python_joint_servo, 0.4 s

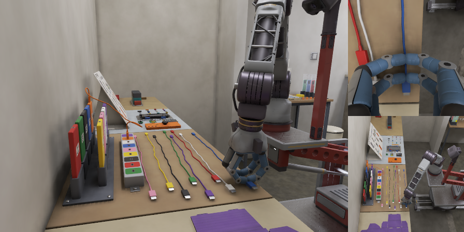R joints -50 41 98 -6 46 -125, 683 423 3, 0 -11 -99, -100 1 0, 0, tips 18 -6 132, 18 5 132, -18 7 131, -18 -8 130. Torso joints 336. Base. Camera 1008 977 310, -23 -95 -21, -97 23 0
arm.servo_j([-0.874, 0.718, 1.703, -0.098, 0.809, -2.190])
arm.gripper.move(0.000)
arm.move_thumb(0.018, -0.006, 0.132)
arm.move_index(0.018, 0.005, 0.132)
arm.move_middle(-0.018, 0.007, 0.131)
arm.move_ring(-0.018, -0.008, 0.130)
torso.move(0.336)
base.move(0.000, 0.000, 0.000)

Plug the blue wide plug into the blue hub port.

arm.servo_j([-0.808, 0.521, 1.889, -0.061, 0.625, -1.906])
arm.move_thumb(0.018, 0.004, 0.124)
arm.move_index(0.018, -0.011, 0.122)
arm.move_middle(-0.018, -0.006, 0.122)
arm.move_ring(-0.018, 0.004, 0.123)
